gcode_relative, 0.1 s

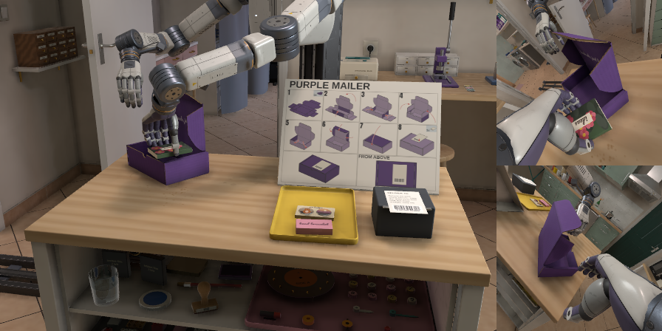R 568 -97 163, 1 18 -98, 47 87 17, 78, tips 15 0 124, 21 93 125, 4 93 125, -12 94 122, -28 95 107. L 624 235 113, -10 1 -99, 7 100 0, 65, tips 15 -6 125, 21 -86 125, 4 -86 125, -12 -86 122, -27 -82 109. Base. Camera 1188 1451 541, -52 -78 -34, -83 56 -1

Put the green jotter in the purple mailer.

T1 G91 G1 X0.0 Y0.0 Z0.0 A0.0 B0.0 C0.0 S78.6
T2 G91 G1 X-6.6 Y-19.7 Z-2.2 A0.0 B0.0 C0.0 S50.5
